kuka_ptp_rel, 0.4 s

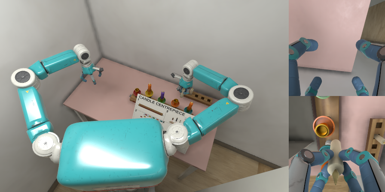R joints 88 89 -90 111 102 -78 113, 407 -404 275, 0 0 -100, 26 -97 0, 16, tips 0 -16 123, 13 0 123, 0 14 123, -16 0 122. L joints 101 49 -86 86 -73 86 -101, 503 169 334, 1 0 -100, -92 -39 -1, 78, tips 0 45 123, 45 0 123, 0 -45 123, -45 0 123. Torso joints 547. Base. Camera -198 -112 1177, 54 -4 -84, -7 -100 0

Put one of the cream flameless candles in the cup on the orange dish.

R: PTP_REL {A1 3.15, A2 0.29, A3 2.02, A4 5.35, A5 1.91, A6 -2.84, A7 6.01}
R: GRIP(1.0)
R: SET_index({index_x -1.0, index_y 0.0, index_z 0.0})
R: SET_middle({middle_x 0.0, middle_y 0.1, middle_z 0.0})
R: SET_ring({ring_x -0.1, ring_y 0.0, ring_z 0.0})
L: PTP_REL {A1 -0.03, A2 -0.08, A3 -0.02, A4 -0.06, A5 -0.03, A6 -0.02, A7 0.00}
L: GRIP(77.9)
